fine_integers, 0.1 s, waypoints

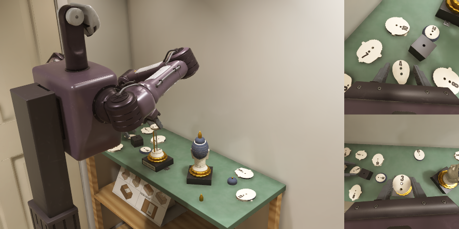R 443 105 204, 56 10 -82, 17 -98 0, 46. L 512 405 30, 23 -52 -82, -91 -42 1, 60. Base. Camera -513 -1117 948, 60 69 -41, 75 -66 -3
44322,10507,20389,-29374,-2593,-9251,4614,51169,40539,2964,22903,-14644,7161,5984,0,0,0

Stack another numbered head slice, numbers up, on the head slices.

44360,10538,19480,-29352,-2644,-9255,3955,51199,40520,1671,22819,-14827,7175,5984,-6,-6,-1
